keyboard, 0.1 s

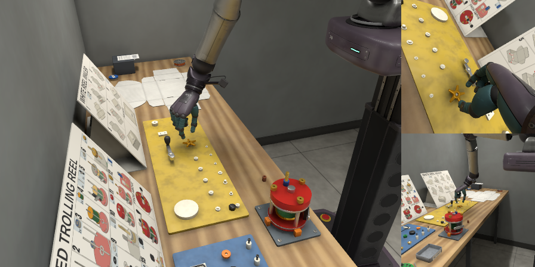R -59 553 905, 0 100 0, -63 0 -78, 20, tips 15 22 124, 15 71 126, 6 43 74, -10 40 66, -22 40 60. Base. Camera 614, -1 53 85, 100 3 0

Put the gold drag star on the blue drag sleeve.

> f7
